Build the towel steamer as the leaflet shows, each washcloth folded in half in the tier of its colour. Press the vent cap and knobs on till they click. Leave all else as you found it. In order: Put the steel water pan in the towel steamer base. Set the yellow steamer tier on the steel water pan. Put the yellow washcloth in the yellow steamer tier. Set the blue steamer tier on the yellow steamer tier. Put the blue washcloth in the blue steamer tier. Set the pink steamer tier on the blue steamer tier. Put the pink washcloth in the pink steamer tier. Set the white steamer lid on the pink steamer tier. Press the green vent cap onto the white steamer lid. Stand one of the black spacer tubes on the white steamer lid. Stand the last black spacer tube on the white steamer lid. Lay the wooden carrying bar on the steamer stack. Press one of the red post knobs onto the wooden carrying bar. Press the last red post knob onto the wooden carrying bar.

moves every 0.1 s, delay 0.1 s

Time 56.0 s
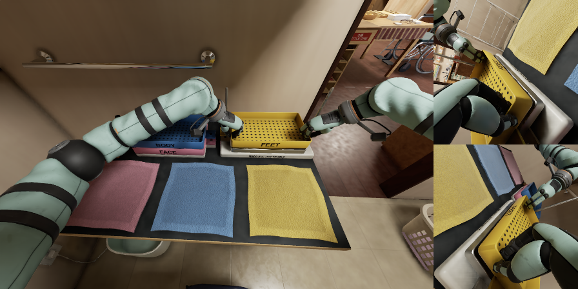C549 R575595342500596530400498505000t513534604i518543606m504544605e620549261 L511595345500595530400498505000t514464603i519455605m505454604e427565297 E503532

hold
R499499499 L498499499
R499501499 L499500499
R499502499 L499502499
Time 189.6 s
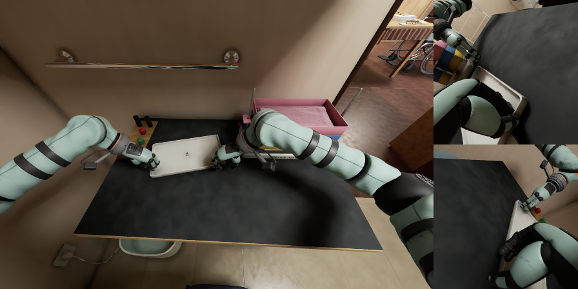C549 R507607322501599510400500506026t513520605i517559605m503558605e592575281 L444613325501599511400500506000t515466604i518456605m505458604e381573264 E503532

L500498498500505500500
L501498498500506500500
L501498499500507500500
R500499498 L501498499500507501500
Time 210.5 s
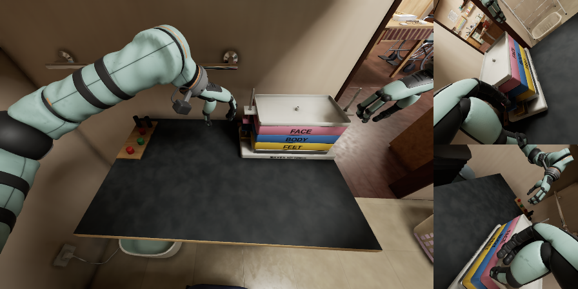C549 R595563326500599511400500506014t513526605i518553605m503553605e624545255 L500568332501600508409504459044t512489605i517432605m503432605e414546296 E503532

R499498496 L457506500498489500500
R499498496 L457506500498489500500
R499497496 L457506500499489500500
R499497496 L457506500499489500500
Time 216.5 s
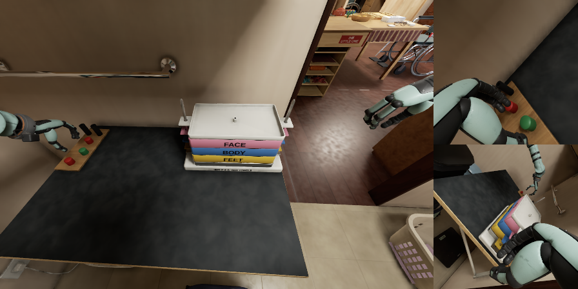C548 R595562320500599511400500506014t513526605i518553605m503553605e628543249 L376596341500600500494500400044t512489605i517432605m503432605e369537246 E503532

E524482
E541470
E545467
hold
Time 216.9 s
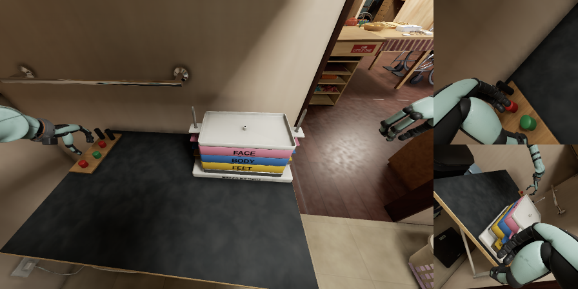C545 R601563312501599511401500514014t513526605i518553605m503553605e629544239 L385598350500600500486500401044t512489605i517432605m503432605e371538255 E508529

hold
hold
hold
hold
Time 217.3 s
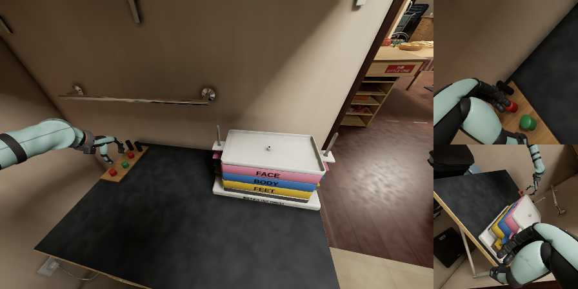C540 R610565300502599511403500524014t513526605i518553605m503553605e630546224 L398599360500600500476500403044t512489605i517432605m503432605e375540267 E514524

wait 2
R499500504500501502500 L500501500t500497500i500503500m500503500
R499501509500502504500 L500503501t501491499i500506500
R499503515500503507500 L500506502t500498500i500502500m500502500
R499504520501505509500 L501508502t501490498i500506499m500504499
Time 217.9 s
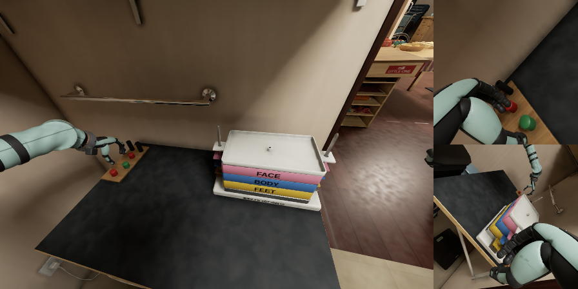C540 R609565302499599510403497525014t513526605i518553605m503553605e629547226 L399600361500600500476500403040t513487605i517435605m503434605e375541268 E514524

R498505522501505509500 L501510502t500502500i500499500m500501500
R498504521500505509500 L500510502
R498504521500505509500 L500510502
R498504521501505509500 L500510502m500499500
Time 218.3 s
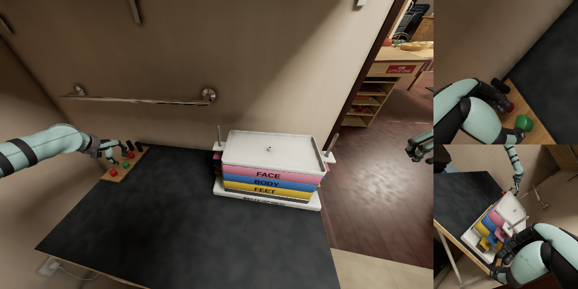C540 R608568311486598511407483532014t513526605i518553605m503553605e627552234 L399605362500600500476500403034t513483604i517437605m503436605e375544270 E514524

R497504521501506510500 L500512501
R496504520500506510500e488515521 L501514500
R496504516500505508500e489515519 L500512499
R496503511500503505500e491510514 L500508499
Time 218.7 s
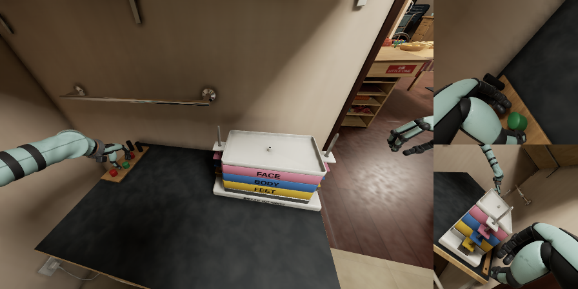C540 R606570321473595513413470539014t513526605i518553605m503553605e623557242 L399611363500600500476500403037t513486604i517436605m503435605e376548271 E514524

R498500505500502503500 L500504498
L500500498
hold
hold
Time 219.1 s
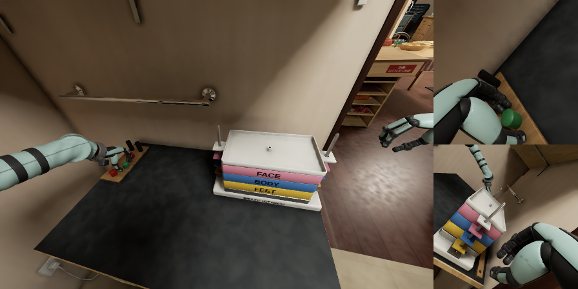C540 R605571325468594513416465542014t513526605i518553605m503553605e621559245 L399614363500600500476500403038t513486604i517436605m503435605e376549271 E514524

hold
hold
Lt500495500i500505500m500505500
hold
Li500505500m500505500
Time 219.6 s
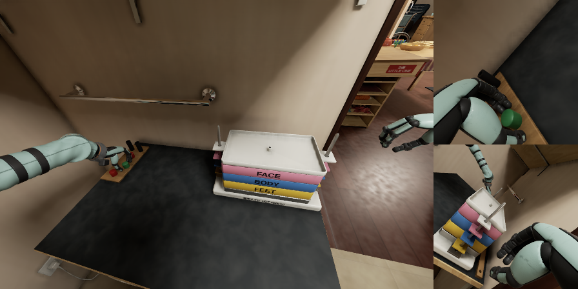C540 R605571325468594513416465542014t513526605i518553605m503553605e621559245 L399614363500600500476500403034t513484604i517438605m503437605e376549271 E514524

Lt500496500i500505500m500505500
Lt500496500i500505500m500505500
Li500505500m500505500
Lt500496500i500505500m500505500
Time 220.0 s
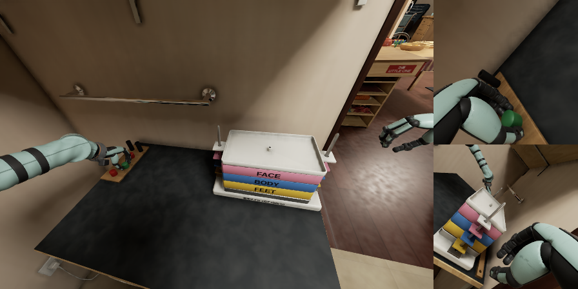C540 R605571325468594513416465542014t513526605i518553605m503553605e621559245 L399614363500600500476500403023t513479604i517444605m504443605e376549271 E514524

Lt500496500i500505500m500505500
Lt500501500i500505500m500503500
Lt500493498i500505498m500502499
Lt502477492i500513495m500506497
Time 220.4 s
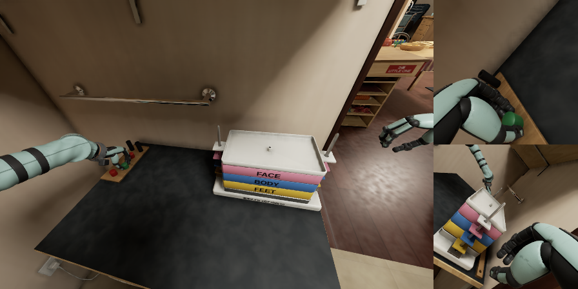C540 R605571325468594513416465542014t513526605i518553605m503553605e621559245 L399614363500600500476500403019t513479605i517448606m503447606e376549271 E514524

Lt504464483i499520490m500510495
Lt505463481i499522489m501512494
Lt504464482i497524489m501514494
Li496522489m501516493
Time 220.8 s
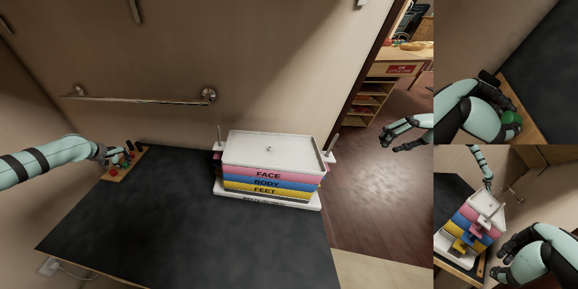C540 R605571325468594513416465542014t513526605i518553605m503553605e621559245 L399614363500600500476500403013t513474603i520450605m503446605e376549271 E514524

Lt503472488i497519492m501514494
Lt503476490i498515493m501512495
hold
Lt504474489i494510495m501515494
